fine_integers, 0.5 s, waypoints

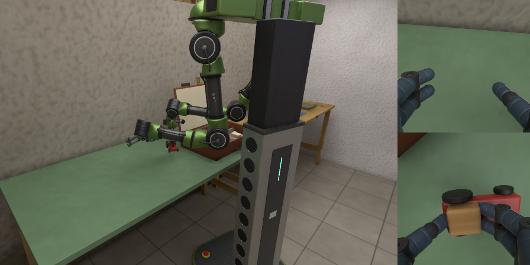R 480 191 109, 1 1 -100, -97 24 -1, 35, tips 0 -26 144, 12 26 146, -12 26 146. L 448 416 159, 78 20 -59, 24 -97 -2, 74, tips 0 46 146, 12 -45 147, -12 -45 147. Base. Camera -744 781 665, 79 -51 -35, -54 -84 2
47965,19130,10918,-19273,24666,-8,3501,0,-2571,14442,1151,2645,14578,-1152,2636,14630,44796,41576,15932,-26754,-3084,-13581,7359,0,4575,14572,1151,-4494,14684,-1151,-4494,14662,0,0,0

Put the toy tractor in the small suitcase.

47818,13301,15918,-17512,26044,35,2008,0,-1463,14143,1151,1698,14356,-1152,1585,14386,44797,41572,15948,-26751,-3084,-13579,7283,0,4581,14565,1151,-4486,14635,-1152,-4471,14714,3,-39,-2
